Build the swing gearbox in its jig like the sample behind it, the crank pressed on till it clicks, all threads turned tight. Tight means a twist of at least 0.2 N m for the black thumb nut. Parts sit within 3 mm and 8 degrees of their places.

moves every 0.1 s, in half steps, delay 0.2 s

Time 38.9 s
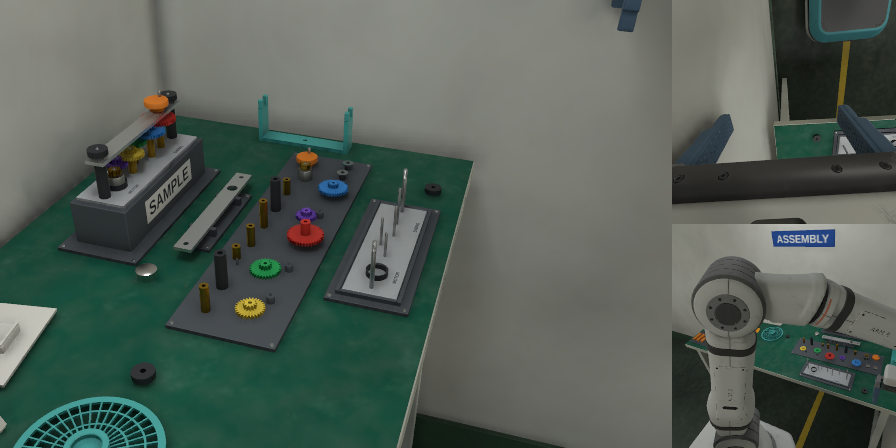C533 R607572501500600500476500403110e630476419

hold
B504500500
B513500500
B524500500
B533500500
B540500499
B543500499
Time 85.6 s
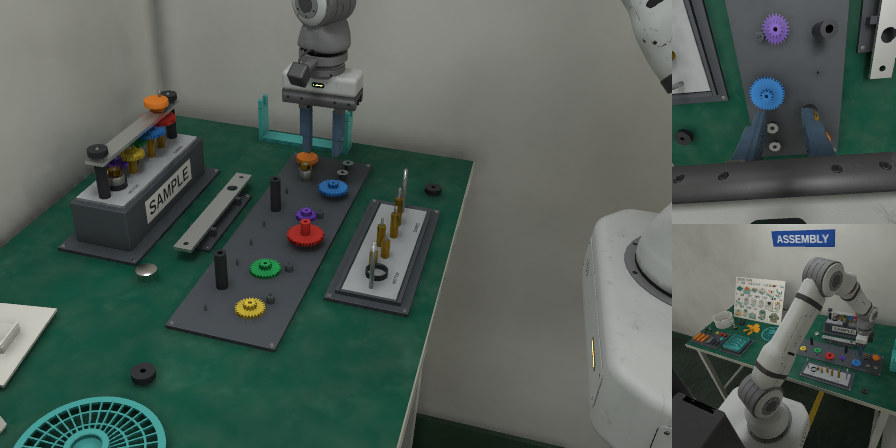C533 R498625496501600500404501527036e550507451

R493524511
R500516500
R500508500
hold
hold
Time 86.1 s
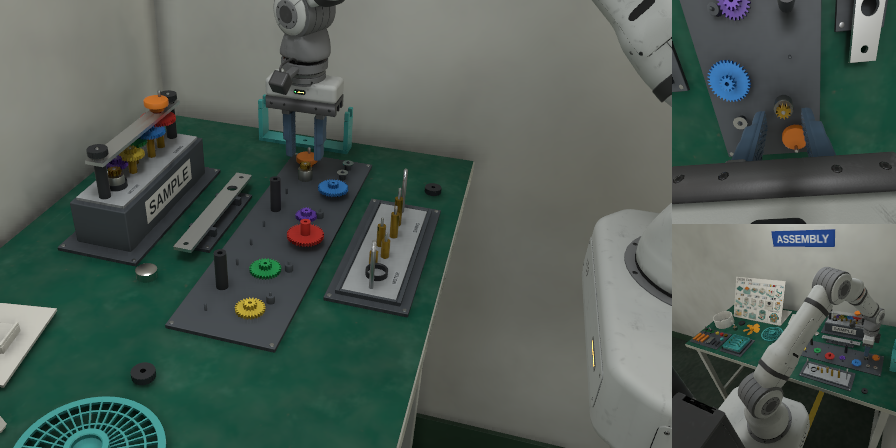C533 R494631501500600500404500527036e547513455

hold
R502510499
R502522499
R503528500
R501524502
R501516502
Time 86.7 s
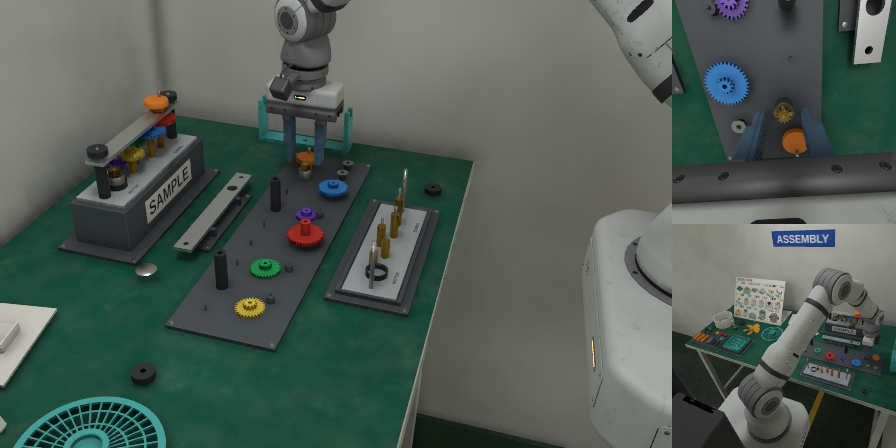C533 R494635501500600500404500527036e546515456

R500510500
hold
R500502500
R500500500500500500474
hold
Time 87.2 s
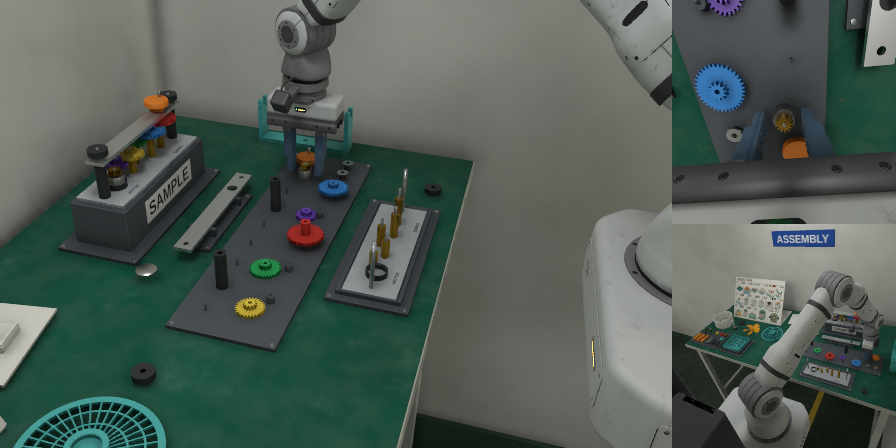C533 R494638501500600500404500527036e545516456

hold
hold
hold
hold
hold
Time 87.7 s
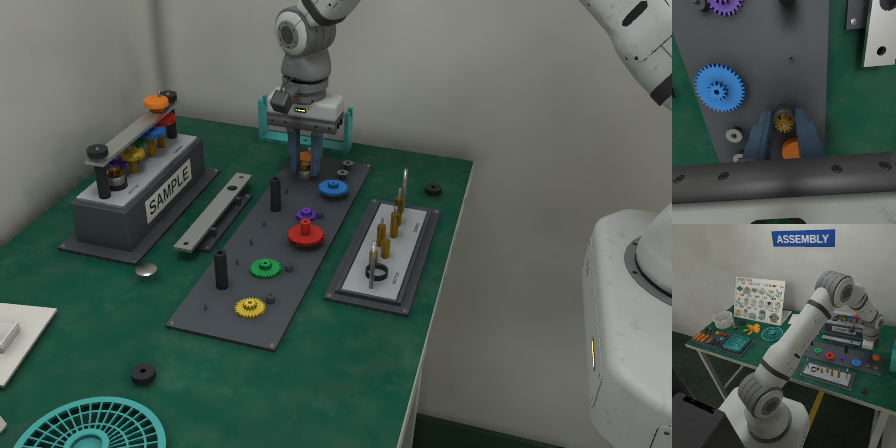C533 R494638501500600500404500527023e545516456

hold
R502484499
R504468492
R514462466
R525466439
R531472421
R533478414
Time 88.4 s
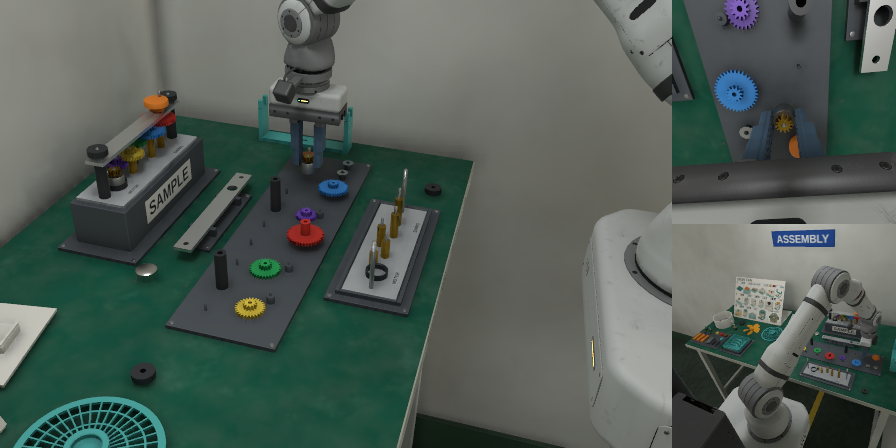C533 R497631494500600500404500527023e548509451

R533482414
R533482414
R536482414
R535482413
R533482414
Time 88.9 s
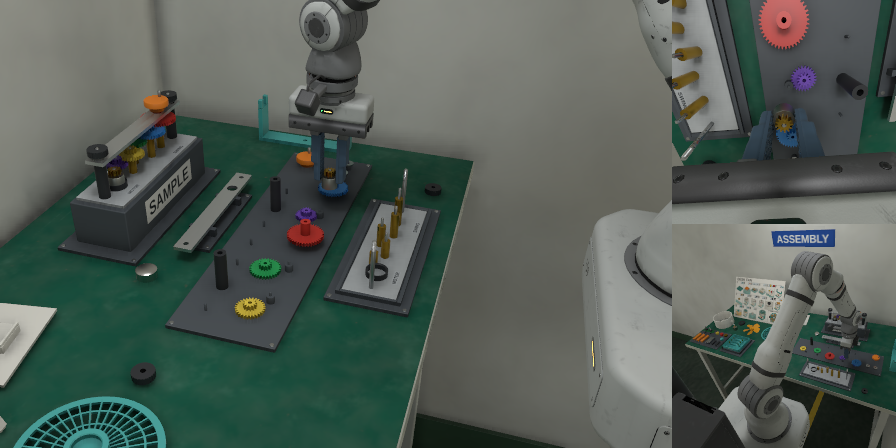C533 R506626471500600500404500527023e554496438

R533484414
R533484414
R535484413
R535492413
R533506420
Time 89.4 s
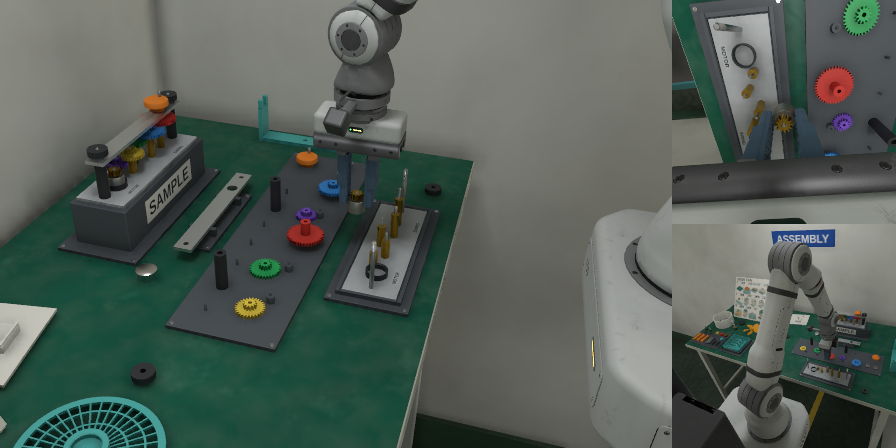C533 R515622447500600500404500527023e562487424

R523530446
R511550473
R504548492
R502532499
R500516500
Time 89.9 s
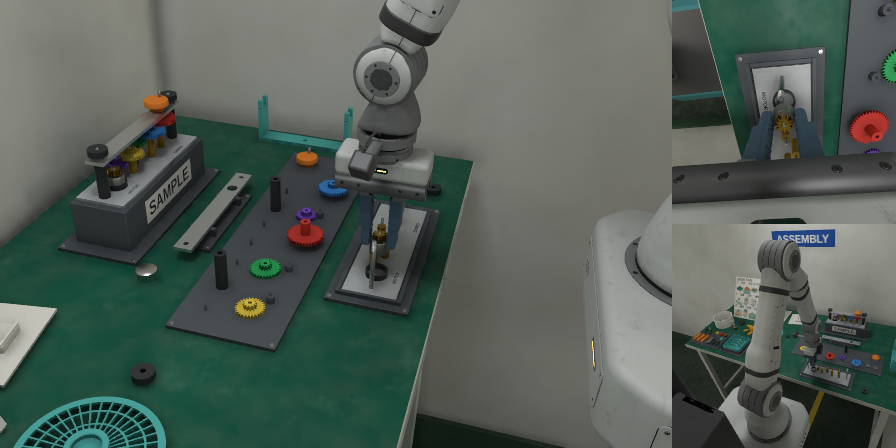C533 R520631435501600500404501527023e557488421

R498508501
hold
hold
hold
R500502500
R500506500
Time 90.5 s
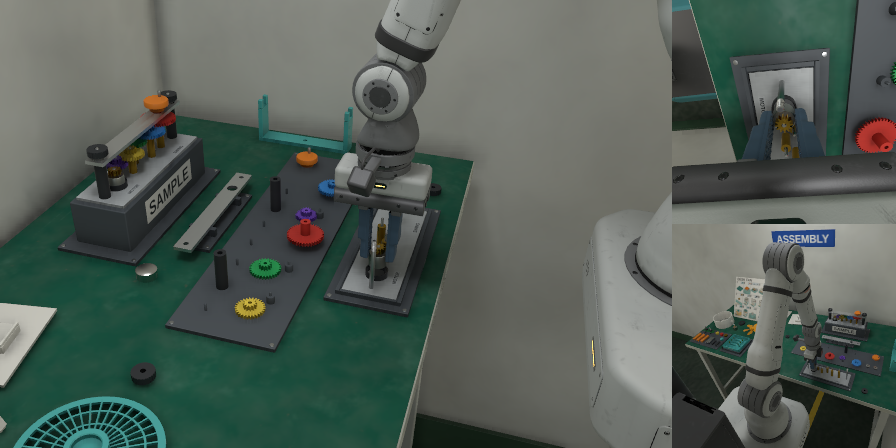C533 R520633435500600500404500527023e555490422

R500510500
R500514500
R500510500
hold
hold
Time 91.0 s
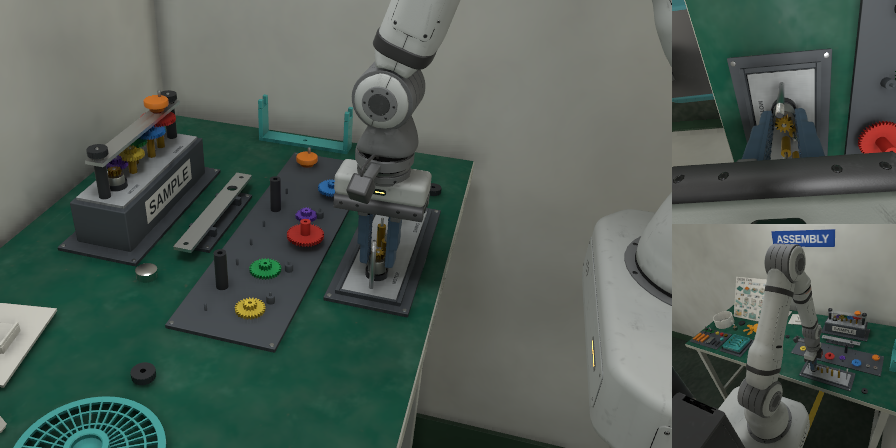C533 R520636435501600500404500527023e553491422

R502504499
R502510499
R500510500
R500508500500500500510
hold
hold
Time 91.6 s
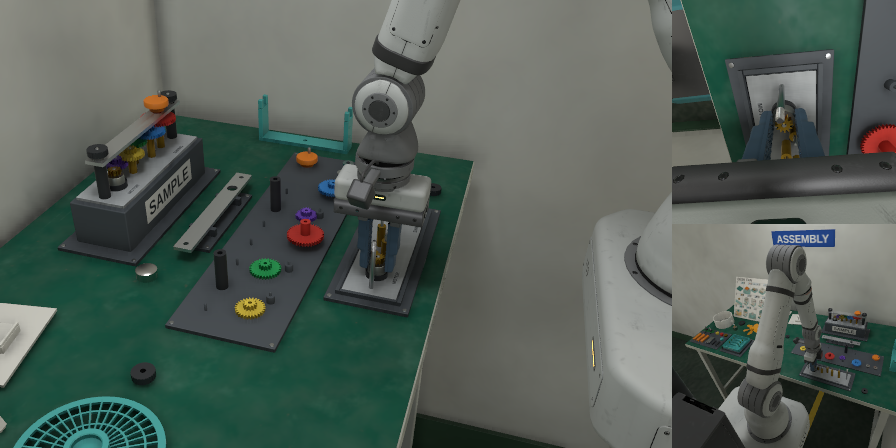C533 R520637435500600500404500527023e551492423

R500502500
hold
hold
R500482500
R498464504500502500500
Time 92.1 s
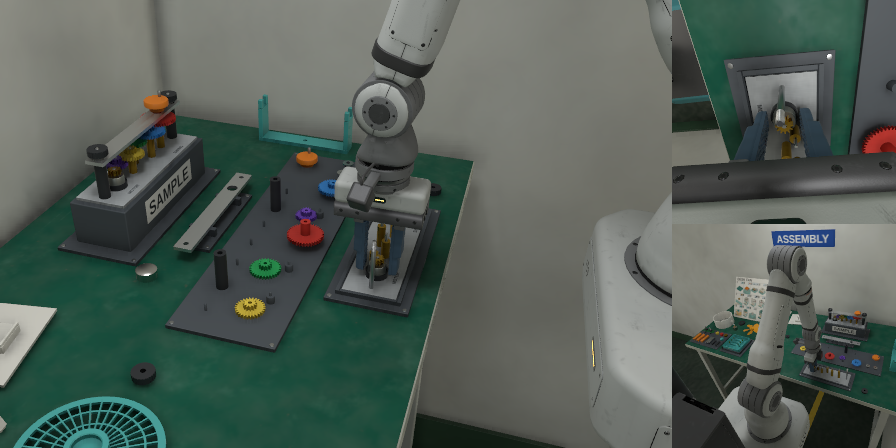C533 R520638435500600500404500527033e551493423

R485454523500514500500
R466458548500526500495
R455474565500532500500
R450492571500532500500
R448502573500532500500
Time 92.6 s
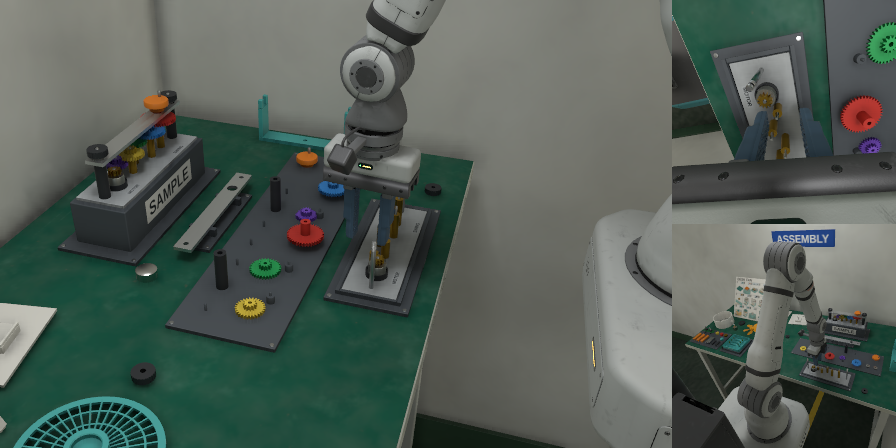C533 R514628444500600500409500542030e557489425

R447504574500532500500
R448506575501532502500
R448508573501532502500
R455514565500532500500
R463520553500530500500
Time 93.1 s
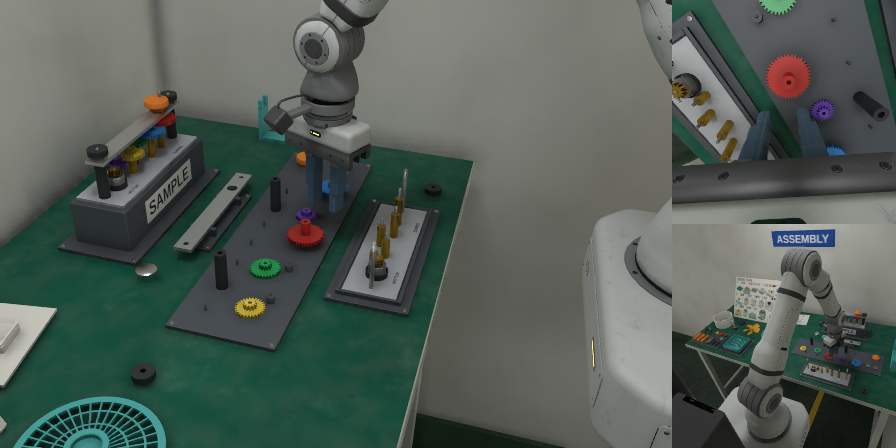C533 R498629465500600499428500570028e550498435

R480524529501520502500
R493524508
R500516500
R500508500
hold
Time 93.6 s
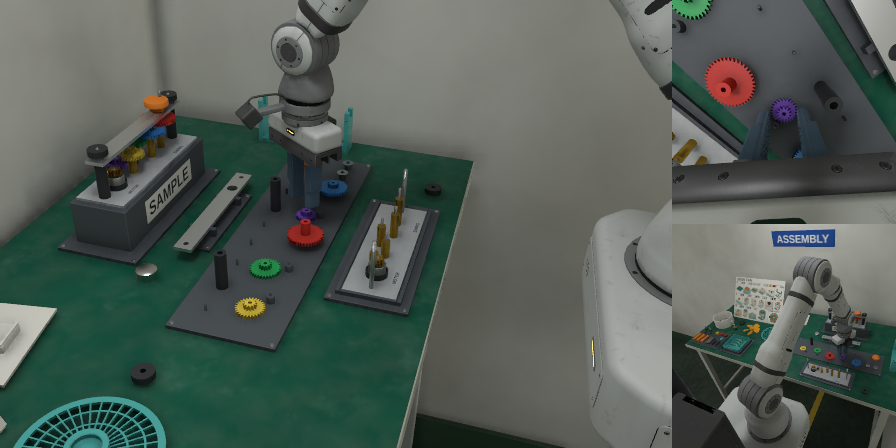C533 R495635471500600500437500578028e545504440

hold
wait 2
R500506500
R503514500
R503516500
R503516500
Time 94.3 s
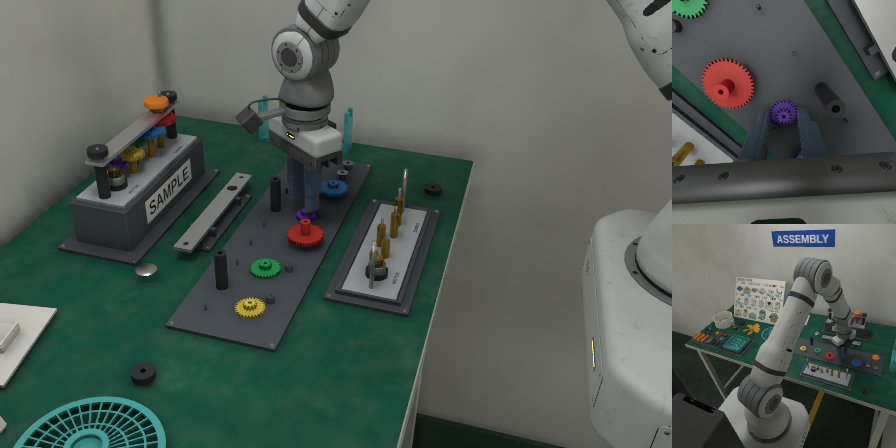C533 R495637471500600500437500578028e544505441

R500512500
R500510500
hold
hold
R501498502500500500473
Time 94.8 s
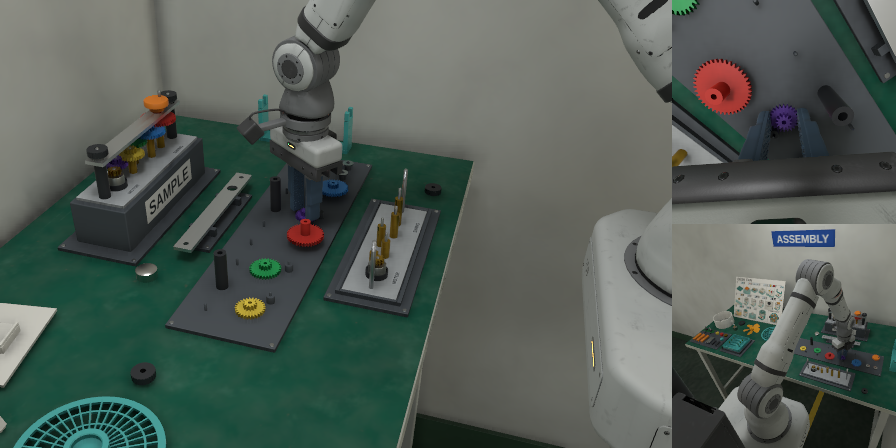C533 R495640471500600500437500578028e543507442

hold
hold
hold
hold
hold
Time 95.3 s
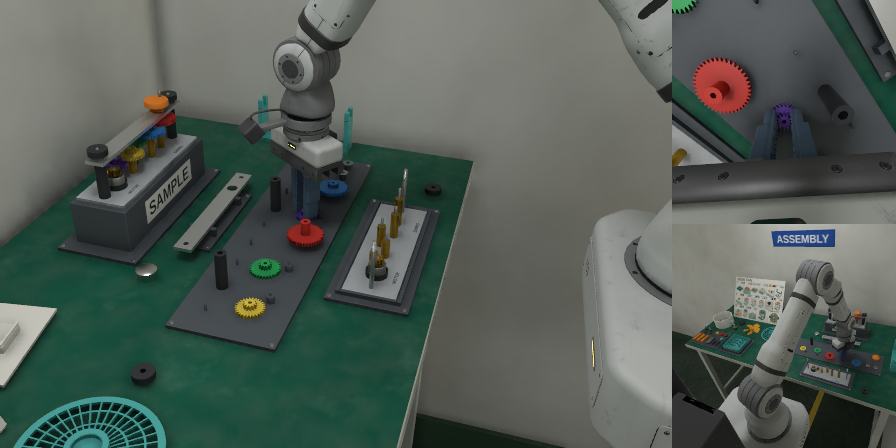C533 R495639471500600500437500578013e543507442

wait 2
R500482500
R500464497500498500500
R508456488500486500500
R518458478500472500500
R525464470500466500500
R531474462499466498500
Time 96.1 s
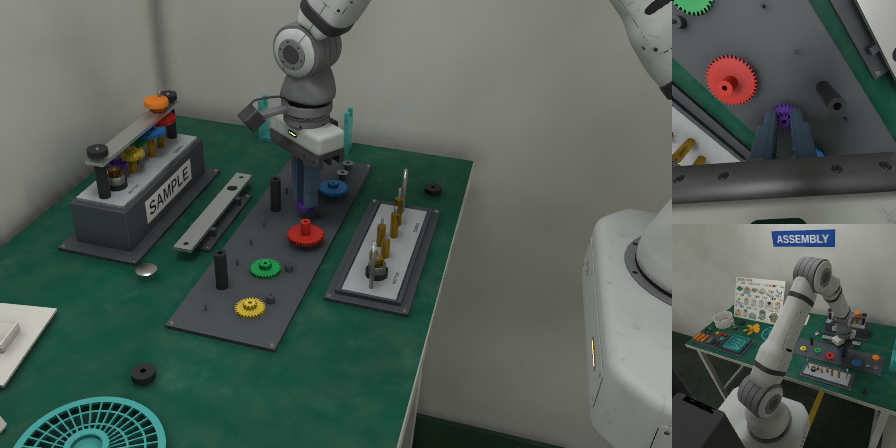C533 R496632469499600500432500573013e548501438

R533482458499464498500
R533486455500464500500
R535488457500466500500
R535490457500466500500
R535490457499464498500
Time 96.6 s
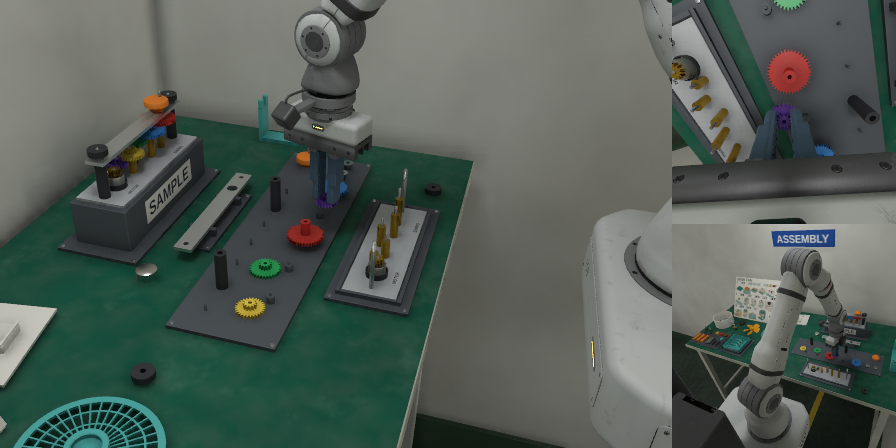C533 R504626459499600500412500547013e554493431

R535490454499464498500
R535490454500466500500
R535494457500466500500
R535500457500466500500
R531508459499468498500
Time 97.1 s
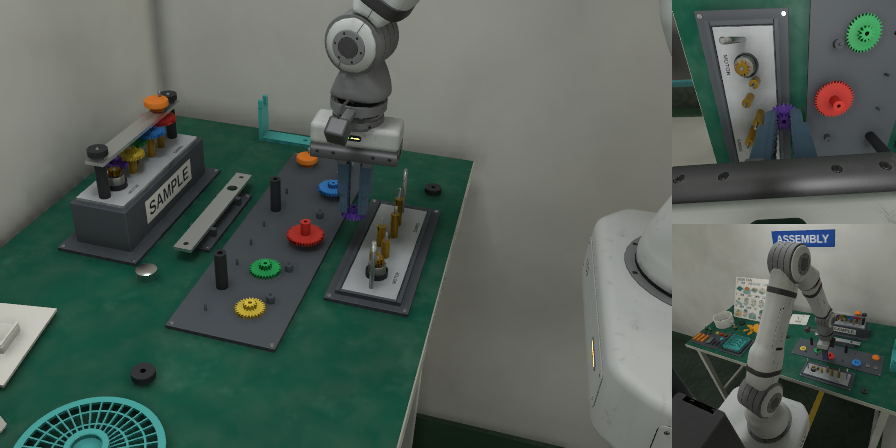C533 R514624447500600500401500516013e560487424

R520516476500480500500
R507522492500492500500
R500518500
hold
hold
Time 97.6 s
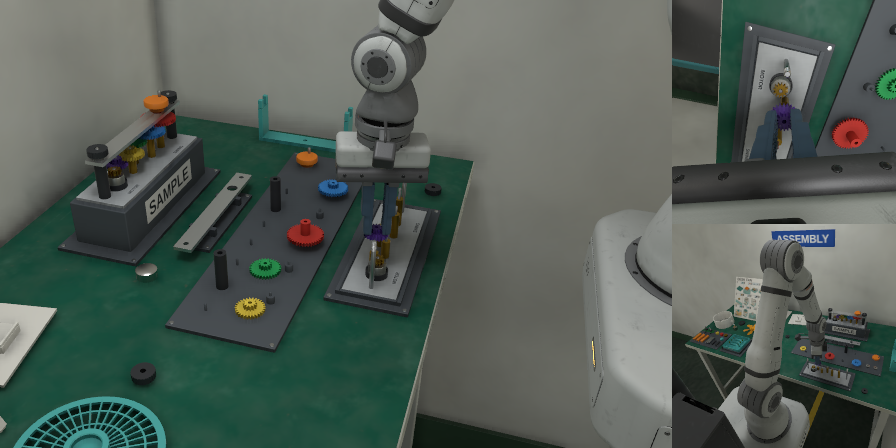C533 R519628440500600500400500496013e559488423

R500500500
hold
hold
R500502500500498500500
R500506500
